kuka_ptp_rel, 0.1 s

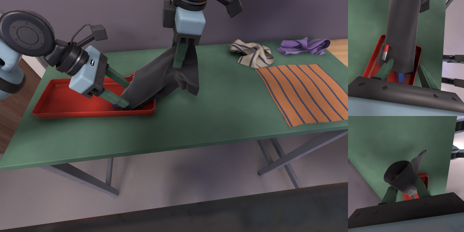R joints 148 23 -104 89 -67 76 -26, 553 -56 141, 9 16 -98, -100 2 -8, 42. L joints 107 42 -67 104 99 -75 -30, 519 94 62, 0 -57 -82, -100 -1 1, 65. Torso joints 313. Base. Head -7 56. Camera 214 -9 381, 55 -7 -83, -12 -99 0

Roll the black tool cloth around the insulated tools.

R: GRIP(37.1)
L: PTP_REL {A1 -0.42, A2 -0.32, A3 -0.22, A4 -0.04, A5 -0.55, A6 0.40, A7 0.09}
